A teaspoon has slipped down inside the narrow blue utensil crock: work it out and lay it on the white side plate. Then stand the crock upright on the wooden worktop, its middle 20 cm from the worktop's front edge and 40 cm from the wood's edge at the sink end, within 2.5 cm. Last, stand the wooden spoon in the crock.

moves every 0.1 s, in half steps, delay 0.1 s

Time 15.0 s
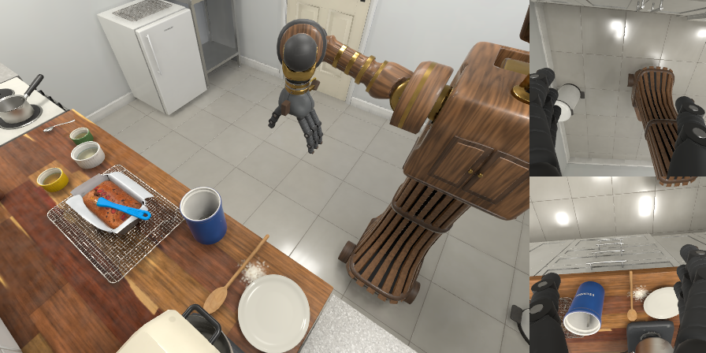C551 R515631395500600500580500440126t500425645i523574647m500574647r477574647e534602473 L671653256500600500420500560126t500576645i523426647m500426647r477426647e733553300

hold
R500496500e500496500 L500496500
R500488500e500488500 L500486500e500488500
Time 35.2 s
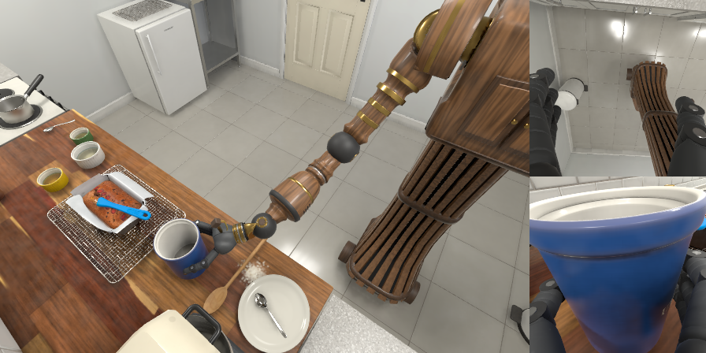C551 R437687333404517477477500597110t500437646i523565647m500565647r477566647e556649398 L671609256500600500420500560126t500576645i523426647m500426647r477426647e733509300

hold
hold
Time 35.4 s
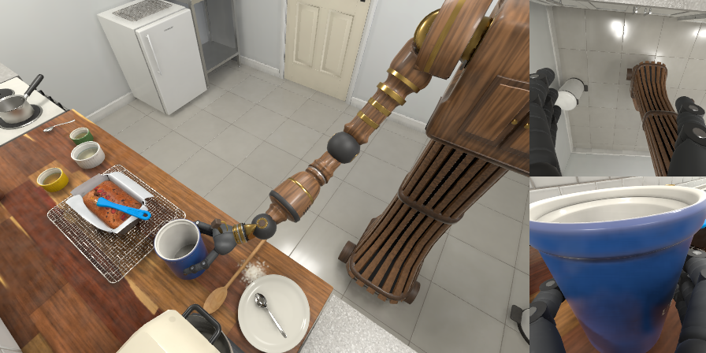C551 R437687333404517477477500597110t500437646i523565647m500565647r477566647e556649398 L671609256500600500420500560126t500576645i523426647m500426647r477426647e733509300

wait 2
R503498501t500527502i500490502r500489502
Rt500523502i500496501m500488503r500495502
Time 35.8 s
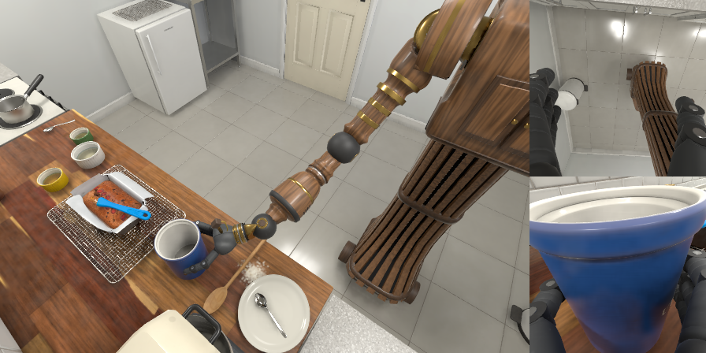C551 R437687333404517477477500597110t500437646i523565647m500565647r477566647e556649398 L671609256500600500420500560126t500576645i523426647m500426647r477426647e733509300

Rt500510503i500508499m500496502r500507499
Rt500498502i500523493m500504501r500526490
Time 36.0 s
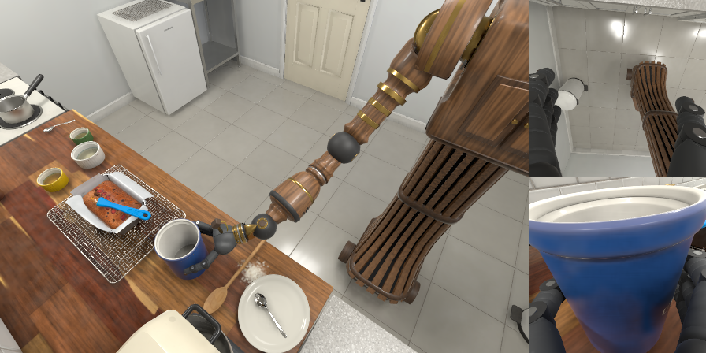C551 R438687333404517477477500597112t500438646i523568647m500567647r477569647e556649398 L671609256500600500420500560126t500576645i523426647m500426647r477426647e733509300

Rt500490500i500525490m500506500r500528488
Rt500489499i500527484m500505500r500522488
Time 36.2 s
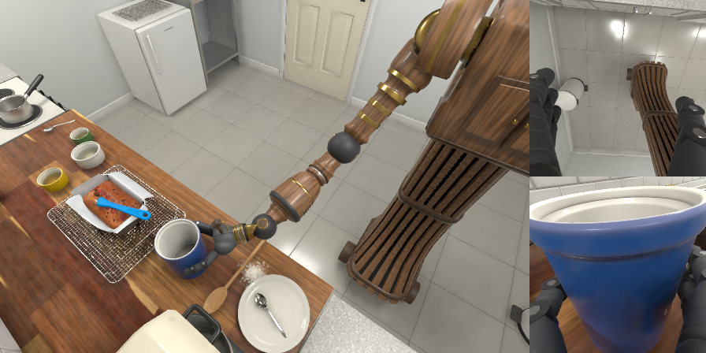C551 R438687333404517477477500597122t500432647i523589640m500572647r477592637e556649398 L671609256500600500420500560126t500576645i523426647m500426647r477426647e733509300

Ri500515490r500513491
Rt500494498i500510492
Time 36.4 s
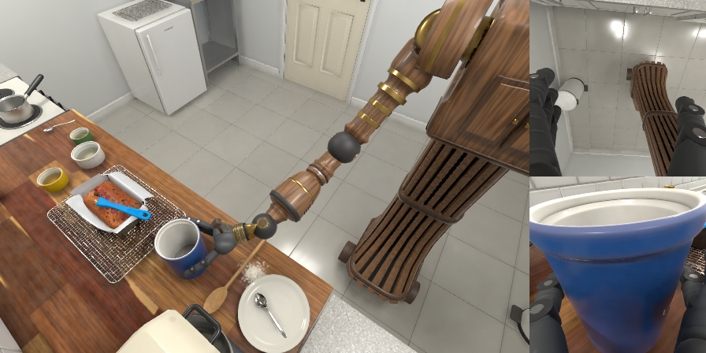C551 R438687333404517477477500597126t500428647i523598633m500574647r477596635e556649398 L671609256500600500420500560126t500576645i523426647m500426647r477426647e733509300

Rr500504497
R505500502r500504496
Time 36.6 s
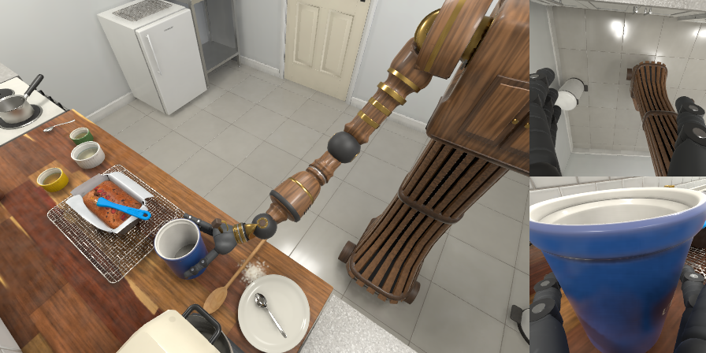C551 R438687333404517477477499597126t500425645i523600632m500574647r477600632e556649398 L671609256500600500420500560126t500576645i523426647m500426647r477426647e733509300

R526496507i500503497
R550492514i500503497
